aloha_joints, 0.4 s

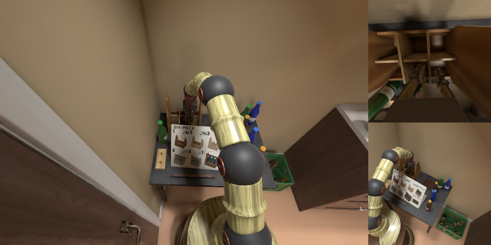R joints -1 43 25 67 0 45 13, 736 15 876, 0 0 -100, -21 -98 0, 24. Torso joints 280. Base. Camera 55 179 1764, 59 -11 -80, -18 -98 0
[-0.018, 0.753, 0.432, 1.166, 0.008, 0.784, 0.220, 0.18, 0.280, 0.000, 0.000, 0.000]

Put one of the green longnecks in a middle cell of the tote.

[-0.019, 0.720, 0.422, 1.180, 0.006, 0.813, 0.204, 0.20, 0.280, 0.000, 0.000, 0.000]
